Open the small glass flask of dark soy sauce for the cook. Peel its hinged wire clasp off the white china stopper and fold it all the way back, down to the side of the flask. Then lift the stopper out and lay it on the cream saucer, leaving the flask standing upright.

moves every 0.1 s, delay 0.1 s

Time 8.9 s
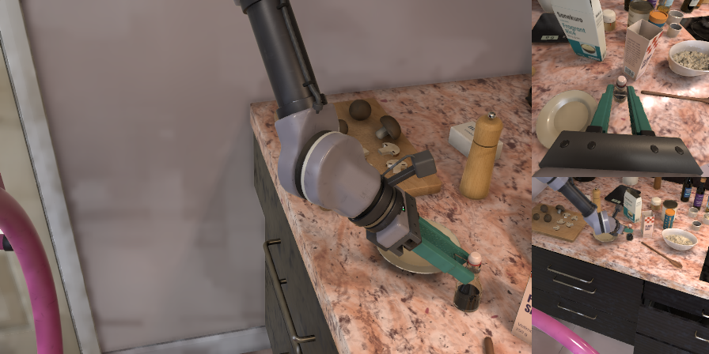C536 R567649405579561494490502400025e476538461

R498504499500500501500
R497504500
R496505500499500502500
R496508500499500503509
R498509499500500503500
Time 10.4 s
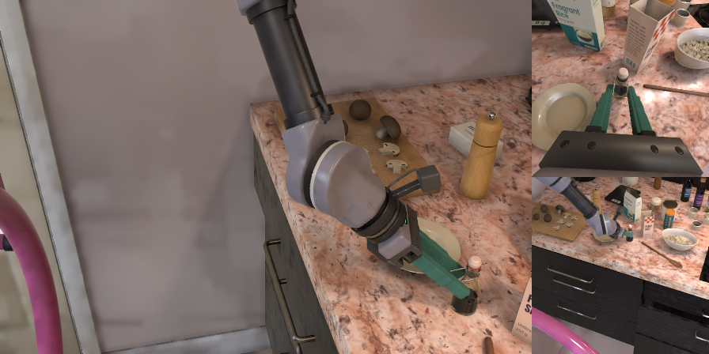C536 R566656405574567493490500400039e477541459

hold
R499497499
R499494499500500502500
R499490499500500504500
R499485500501500507500
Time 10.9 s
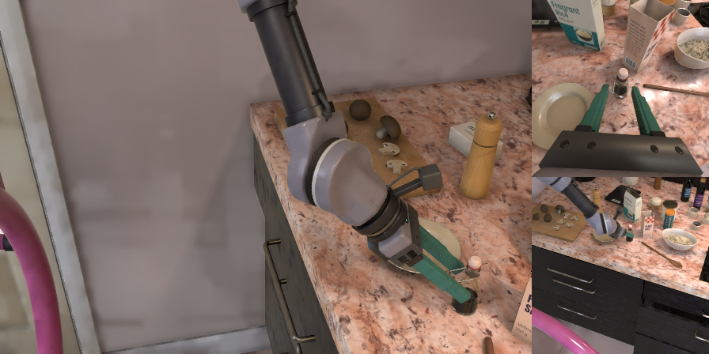C536 R566654405572569493490500400042e477537458

R499483500502500511500
R499483499502501514500
R499485499502501515500
R499488500502500513500e496471440
R502489497501500508500e497484457
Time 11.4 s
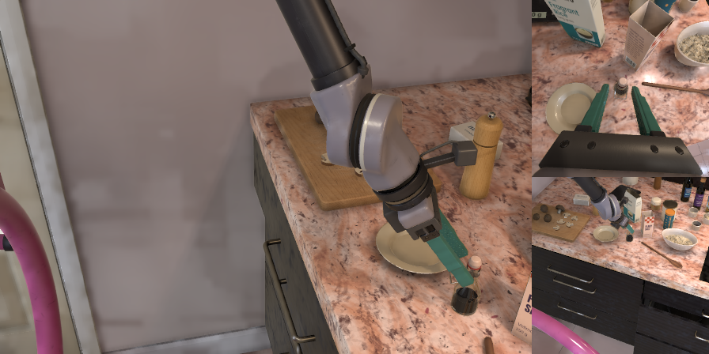C536 R566647405555583495489501401042e474519434

R503493500501500506500e499496485
R501493498501500506500e501504509
R499495500501500510500e504514533
R499495499501500513500
R500496499501501515500
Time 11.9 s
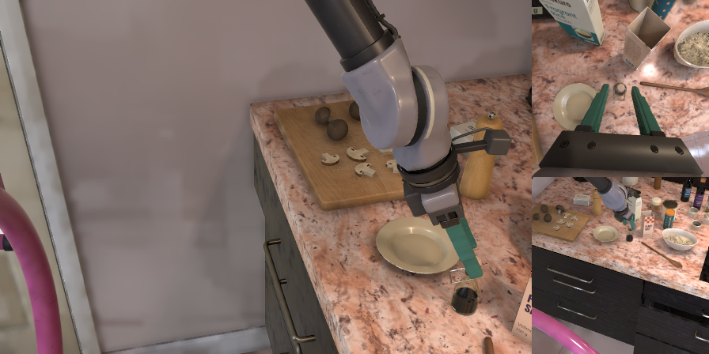C536 R568644405542591496489501401042e475522439

R500497498501501516491
R499499499501501516500
R499502499501501515485
R499503499501500513500
R498504499501500510500
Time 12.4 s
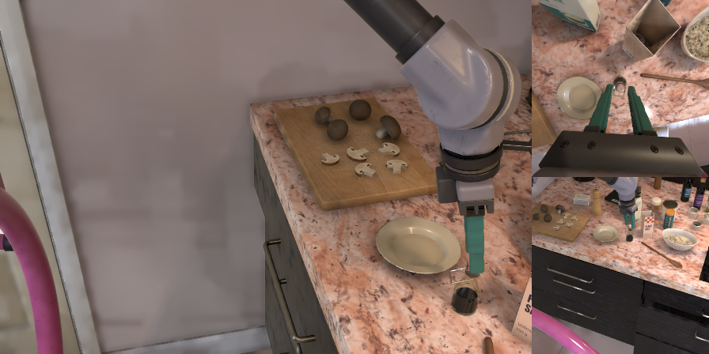C536 R568645405516599498487500401027e480536443

R498502499501500506500
hold
R499499500
hold
hold
hold
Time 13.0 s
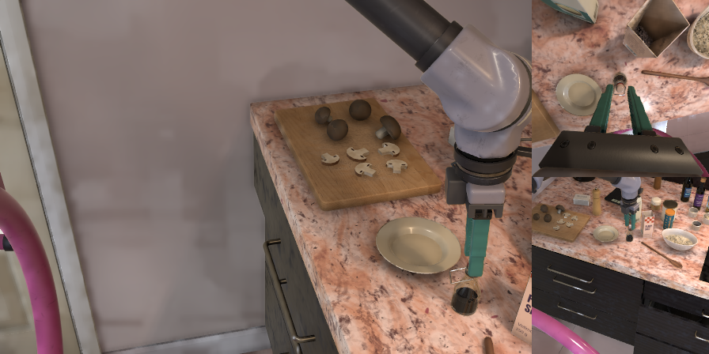C536 R568646405511599499487500401027e481539442

R499500500500501500497
R500501500500501500496
R500501500
hold
hold
R499499499500500500497
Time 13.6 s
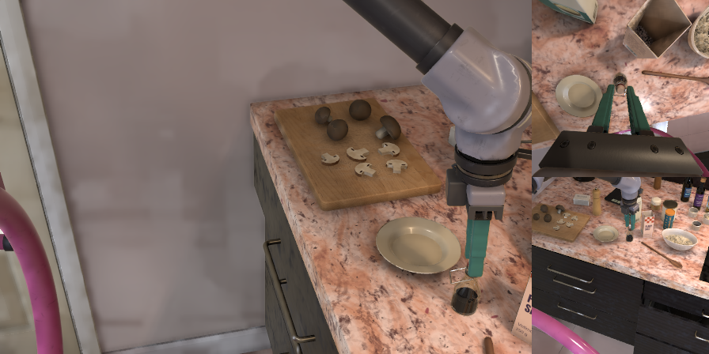C536 R568647405510599498486500401023e481540442

hold
R499499499500500500497
R499498500
hold
hold
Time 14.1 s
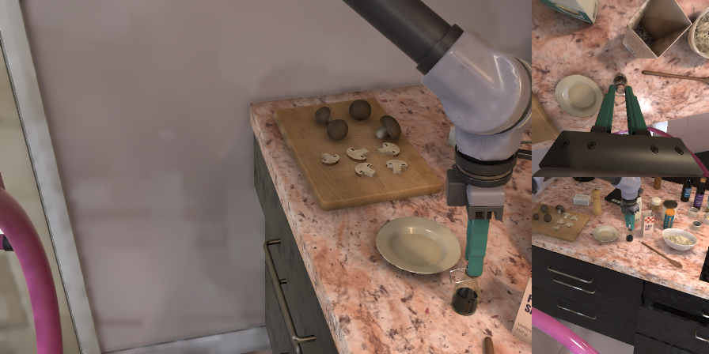C536 R568647405510599498486500401017e481540442

hold
R499501499
R499503499
R499505499
R498506500
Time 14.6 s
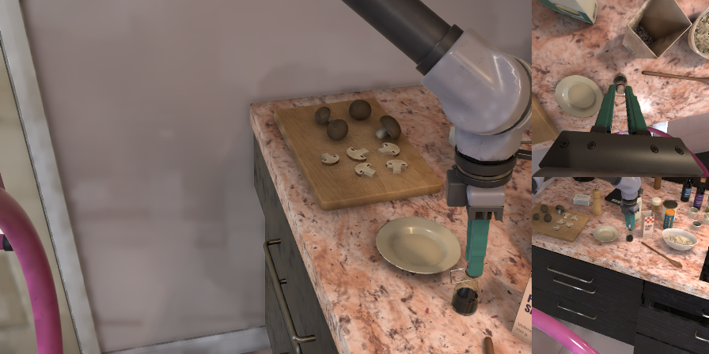C536 R568647405511599498487500401018e481541442

R498507500
hold
hold
R498506500498500501496
R499501499494500501500
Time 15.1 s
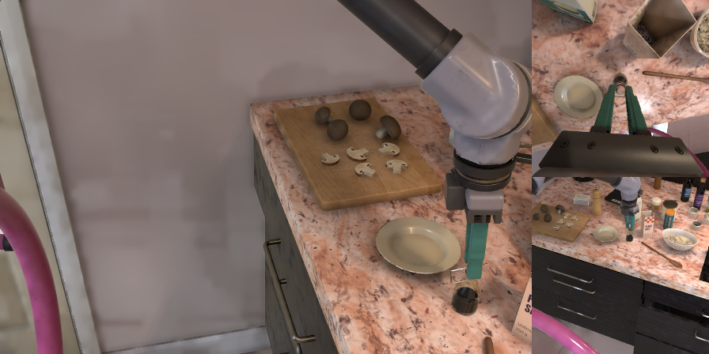C536 R568648405510599497486499401018e482542443

R499500500491500501500
R499499500490500501500
R498499500489500501500
R499498499490500501500
R499495500493500501500
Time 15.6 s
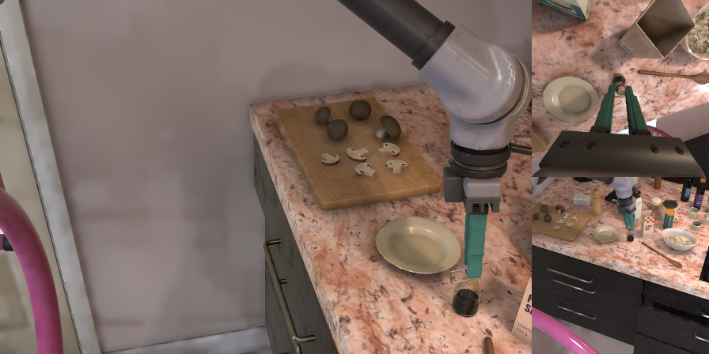C536 R568648405508598480487482403018e481546452

R499491499496500501500
R499487500500500500500
R499486499
R499490498502500500500
R499495500
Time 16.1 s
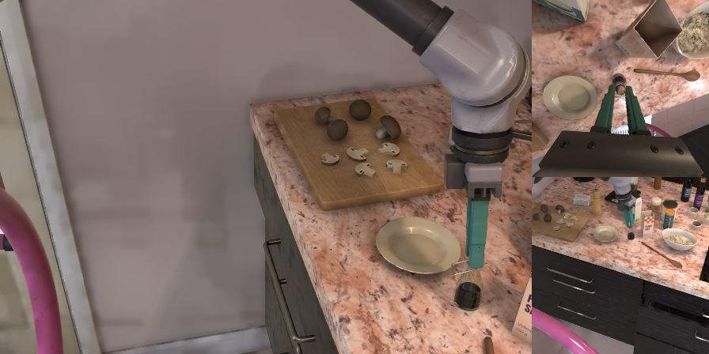C536 R568644405507597479487480403018e480544453

hold
hold
R499502499503500499500
R499505499506500499500
R499507498508500499500
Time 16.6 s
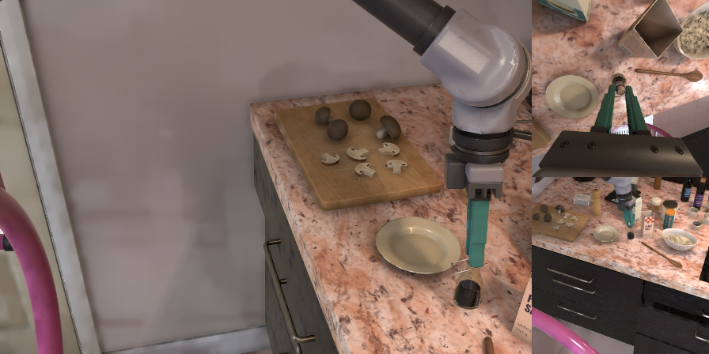C536 R568645405508598483487484402018e480543451

R499507500507500499500
R499506499505500499500
R499505500504500499500
R499503499504500499500
R499501500504500499500
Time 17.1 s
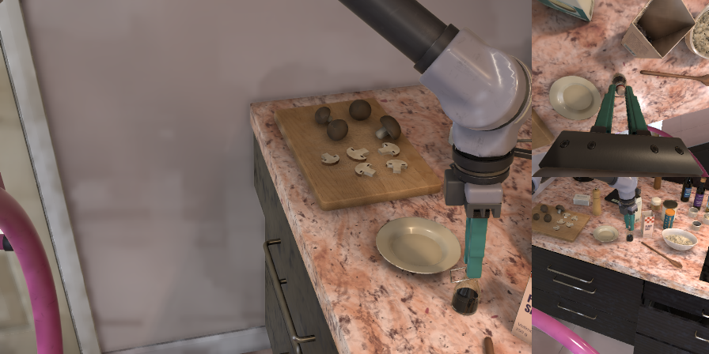C536 R568649405510599493486494401018e481543445

R499500500505500500500
R499500499505500500500
hold
R499499500501500500510
R499499500500500500506
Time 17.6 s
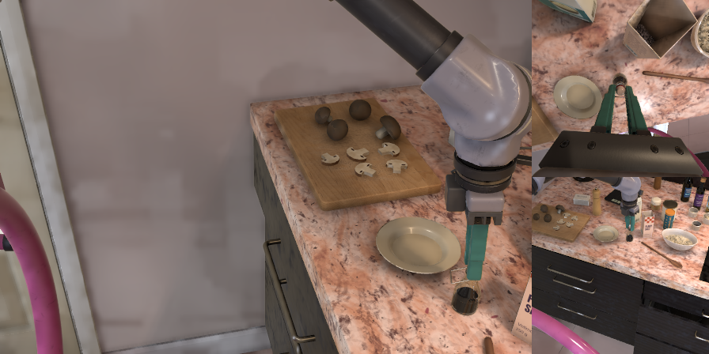C536 R568649405510599499486500401018e482542442

hold
hold
hold
R499495500
R499493500
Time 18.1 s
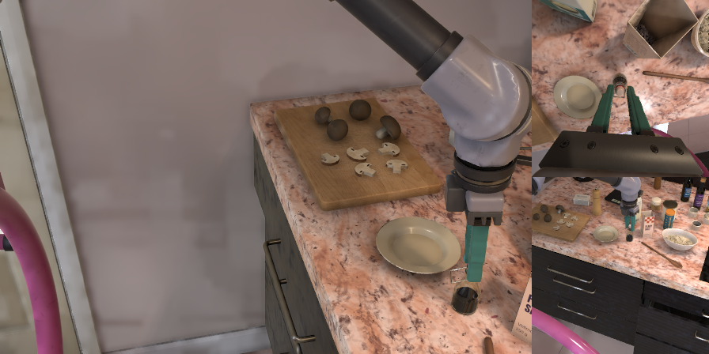C536 R568648405510599499486500401024e482542442

R499493499
R499495499
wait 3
R499498500500500500497
R499498500500500500496
hold
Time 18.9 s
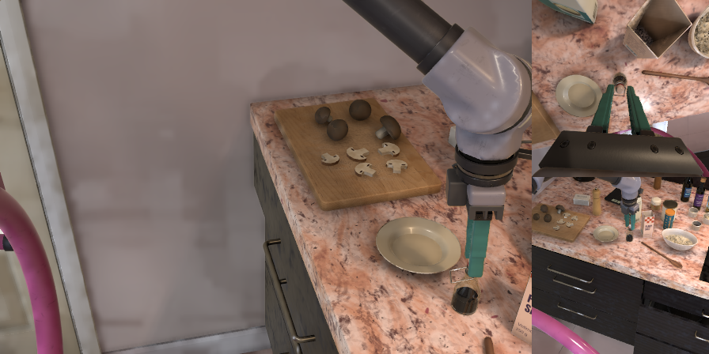C536 R568646405510599498486500401024e481541442

hold
hold
R499499499500500500497
hold
R499499499500500500497
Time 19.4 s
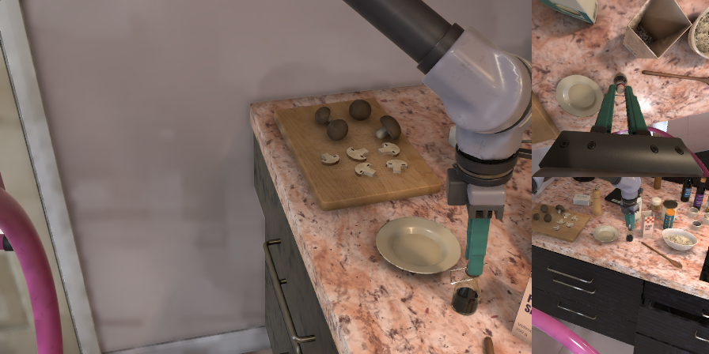C536 R568646405510599498486500401017e481541442

hold
hold
R498499500500500500496
R498499500500500500509
hold
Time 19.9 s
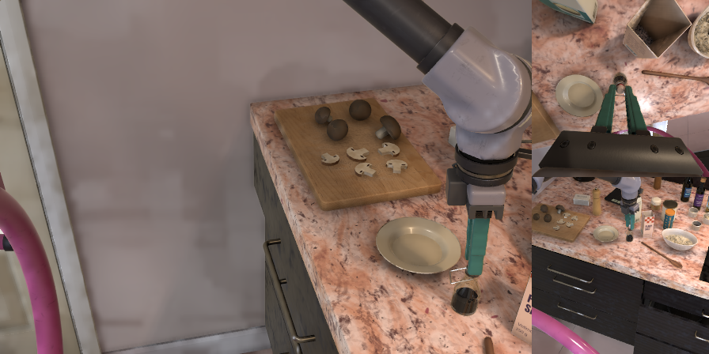C536 R568646405510599498486500401017e481541442

R499501500
hold
hold
R499501499
hold
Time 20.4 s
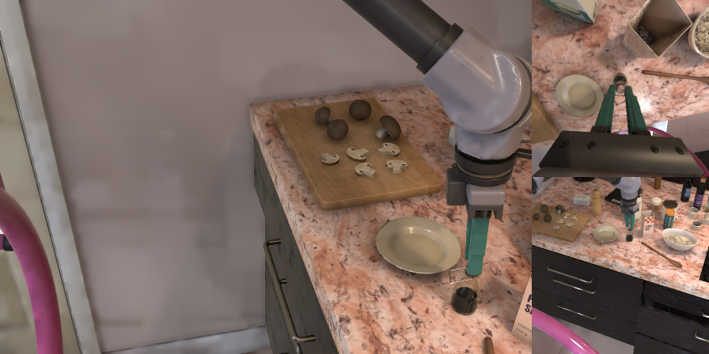C536 R568647405510599498486500401017e481541442

hold
hold
R499501500500500500505
hold
R499501500498500500500
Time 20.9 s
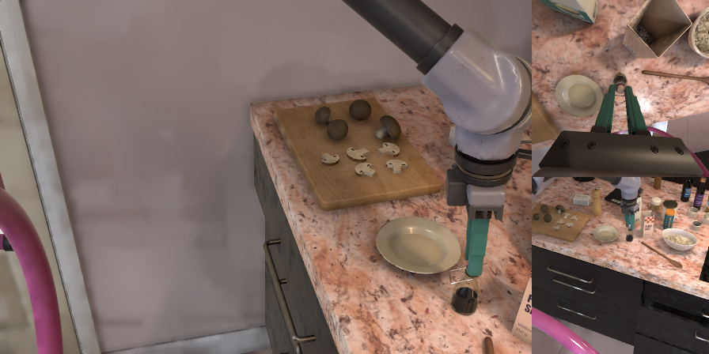C536 R568647405510599498486499401017e481541442

R499501500496500500500
R498501500494500501500
R498501499492500501500
R499501499489500501500
R499501499488500502500
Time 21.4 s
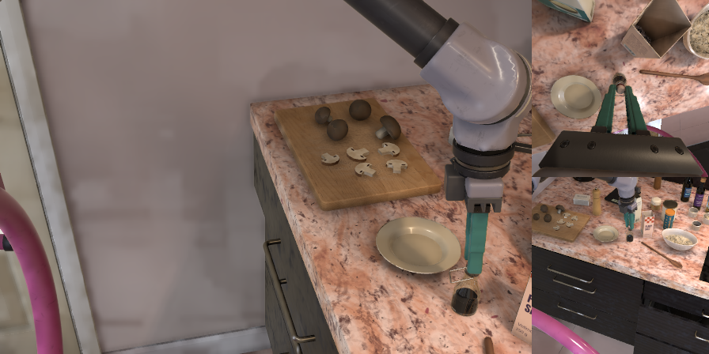C536 R568647405509599486487488402017e481543449

R499501499489500502500
R499501499490500501500
hold
R498501499
R498501498499500501500
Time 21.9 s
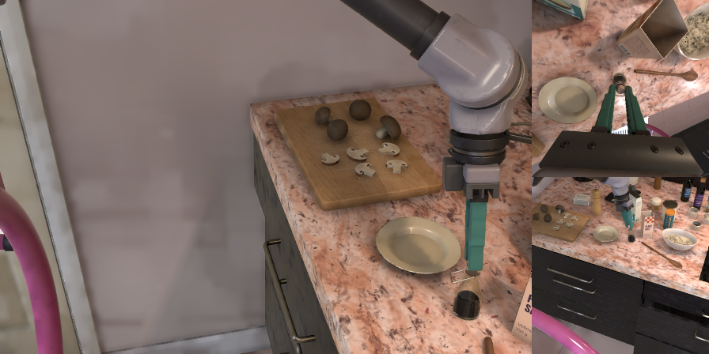C536 R568646405507596474487475404017e480548456

hold
R499501499500500500500
hold
hold
R498501499504500500500
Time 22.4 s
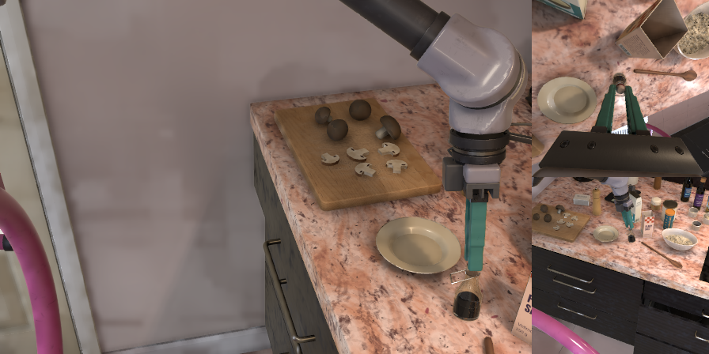C536 R568646405507596473487474404017e480548456

R498501499508500499500
R498502498512500499500
R499502499514500498500
R499503499513500498500
R499504500511500499500
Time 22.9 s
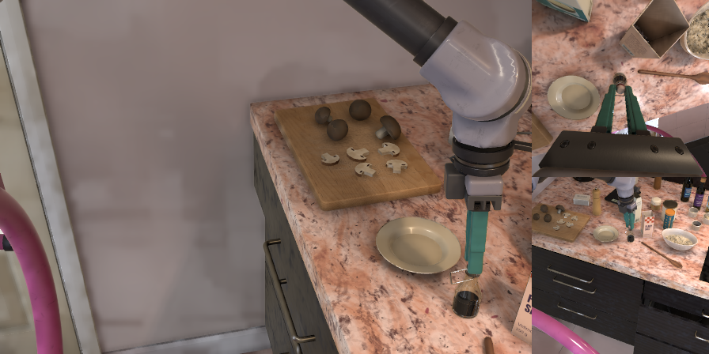C536 R568647405510599491486493401017e481542446

R498504500510500499500
R498504500510500499500
R498503500511500499500
R498503500512500499500
R498503500513500499500
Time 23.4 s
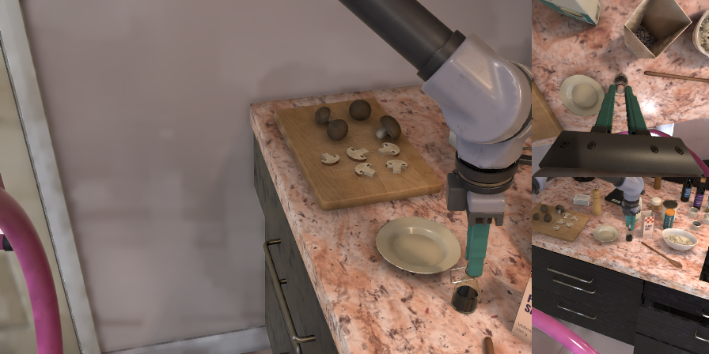C536 R568647405512599509486511402017e482539436

R498503500513500499500
R499503499508500499500
hold
R498503501501500500500
hold
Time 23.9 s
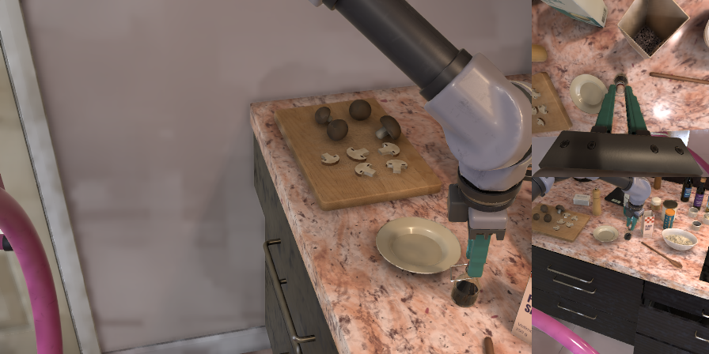C536 R568647405514597521487522403017e482538429

R498503499499500500507
R498503500495500501500
R498503500491500502500
R498503500487500502500
R498504499486500502500
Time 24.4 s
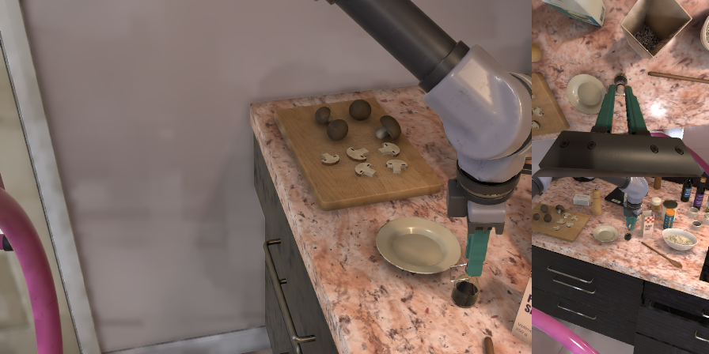C536 R568647405512599510486512402017e482539436

R498505499489500502500
R498505499492500501500
R498505499494500501500
R498505499494500501500
R498505499492500502500
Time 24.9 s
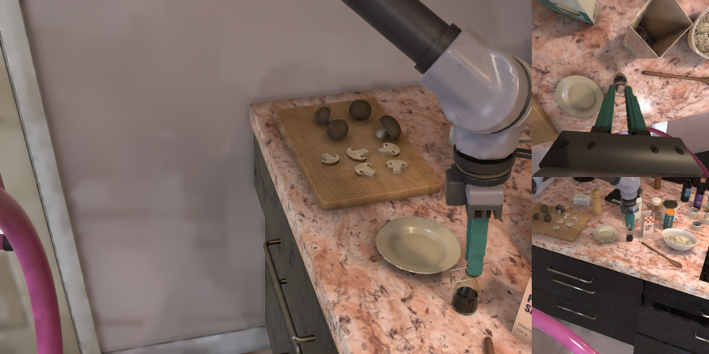C536 R568647405511599496486497401017e481541444

R498504499489500502500
R498504499487500502500
R498504499487500502500
R498504499491500502500
hold
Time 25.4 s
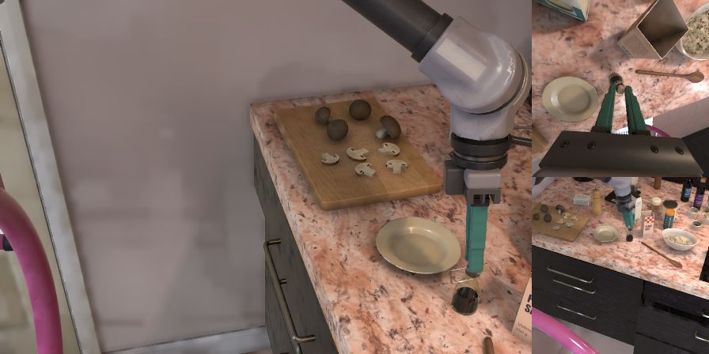C536 R568646405508597477487478403017e480547454

hold
R498505499
hold
R498502499
R498499499499500501500
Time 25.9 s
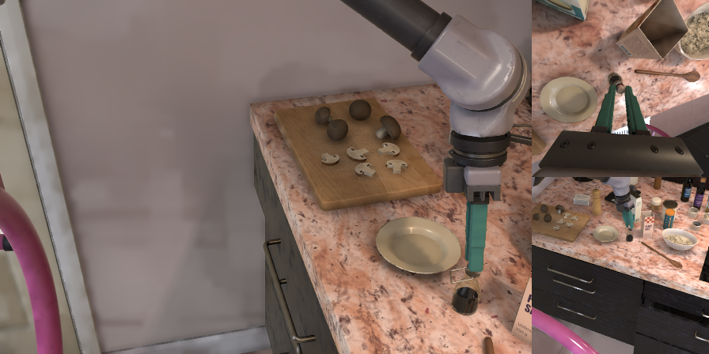C536 R568646405507597476487477403017e480547455

R498496499
R498493500500500500500
R499490499502500499500
R499490500503500499500
R499493499
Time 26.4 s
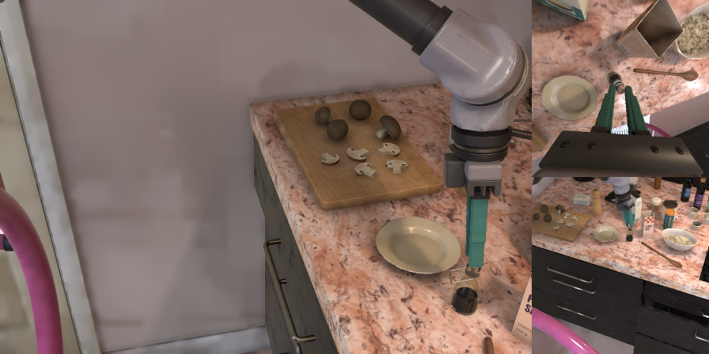C536 R568644405507597478487479403017e480545454

hold
hold
R498495502501499499509
R497493506502498497500
R495492515505495493500e491471504
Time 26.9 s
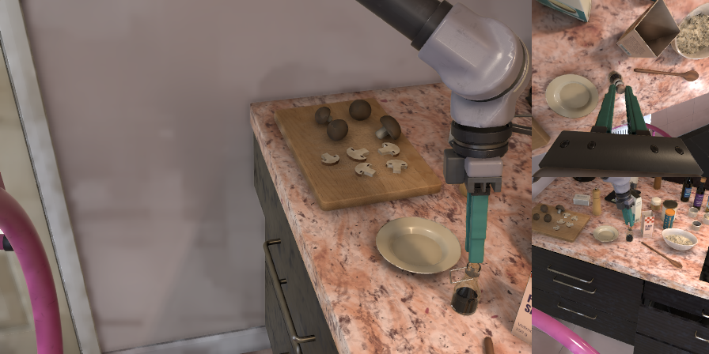C536 R567642406510597479488481403017e479541455

R491494523507492490500e487461504
R488497530508490488500
R486505535508490488500
R484515536506493491500
R483524535504496495500
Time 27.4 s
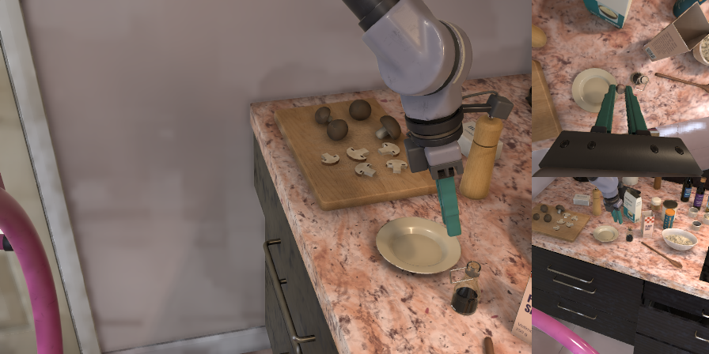C536 R562644422530595494500494400017e472523456

R485532530503497497500
R489534521502498498500
R492530512
R495523508501499499500
R498516503
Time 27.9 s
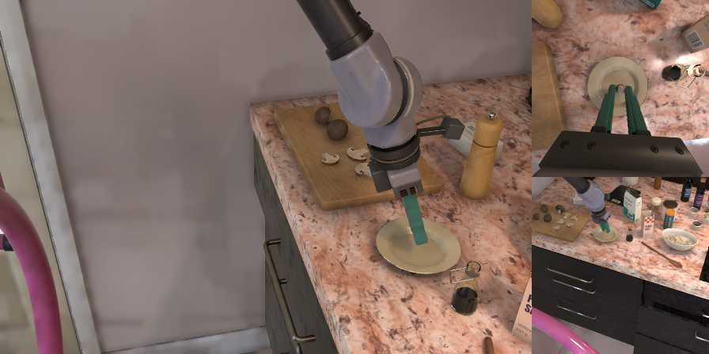C536 R557660433533594498504497400017e474527455

R499512501
R499508500
R499505499
hold
hold
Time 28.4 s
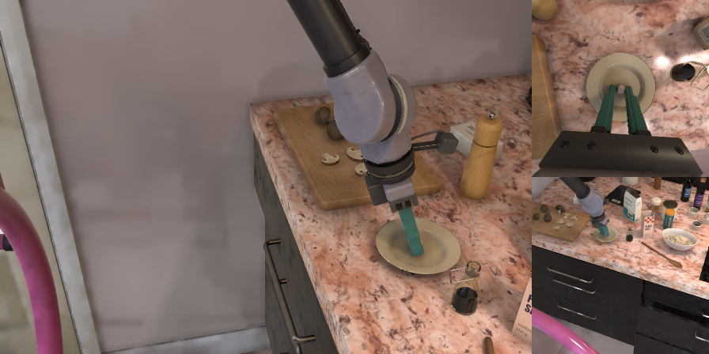C536 R557664433534594499504497400017e475530454

R499500500
hold
R499500500500500500510
hold
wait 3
R498495500501500499500
